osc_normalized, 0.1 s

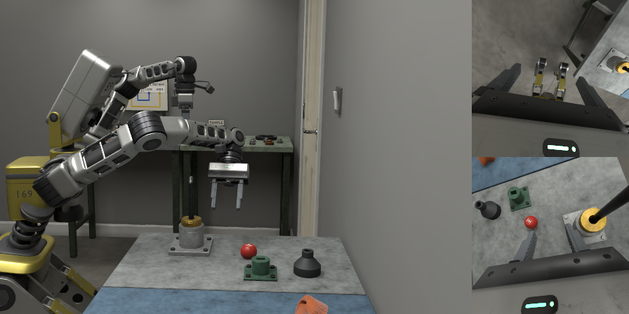R 502 -251 921, -14 -61 -78, -98 22 0, 57. L 402 89 1088, 0 0 -100, 0 -100 0, 110. Base. Camera 360 -1569 1294, 12 98 -18, 99 -12 1

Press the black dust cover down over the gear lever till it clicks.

[0.118, -0.113, 0.007, -0.028, -0.001, 0.228, 0.02, 0.000, 0.000, 0.000, 0.000, 0.000, 0.000, -1.00, 0.000, 0.000, 0.000]
